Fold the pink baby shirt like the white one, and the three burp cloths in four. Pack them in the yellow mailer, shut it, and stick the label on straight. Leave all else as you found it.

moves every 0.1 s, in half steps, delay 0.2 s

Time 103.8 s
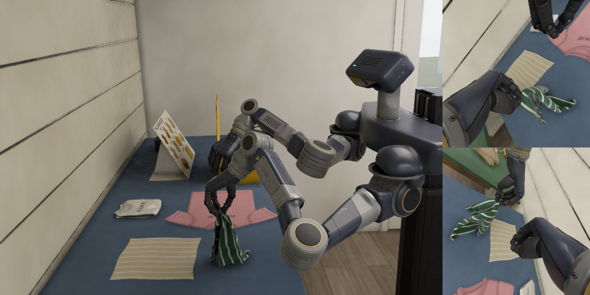C516 R499620576471596503445486417000t515544624i521554626m504552625r488551621l472553609e567597541 L498631534500600500593500463000t515457622i521442625m504442624r487445621l473443609e543620460

hold
hold
hold
hold
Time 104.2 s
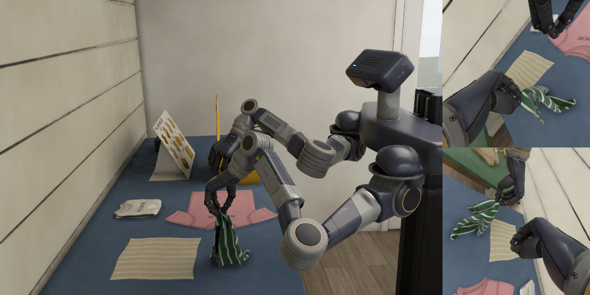C516 R499620576471596503445486417000t515544624i521554626m504552625r488551621l472553609e567597541 L498631534500600500593500463000t515457622i521442625m504442624r487445621l473443609e543620460

hold
hold
hold
hold
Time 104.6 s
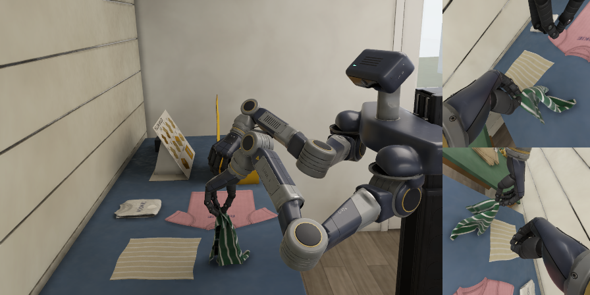C516 R499620576471596503445486417000t515544624i521554626m504552625r488551621l472553609e567597541 L498631534500600500593500463000t515457622i521442625m504442624r487445621l473443609e543620460

hold
hold
hold
hold
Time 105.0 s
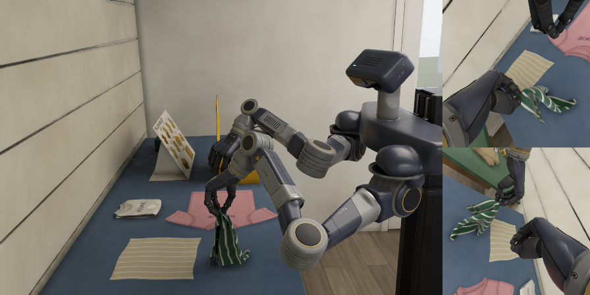C516 R499620576471596503445486417000t515544624i521554626m504552625r488551621l472553609e567597541 L498631534500600500593500463000t515457622i521442625m504442624r487445621l473443609e543620460

hold
Re492516503
Re489524504
hold
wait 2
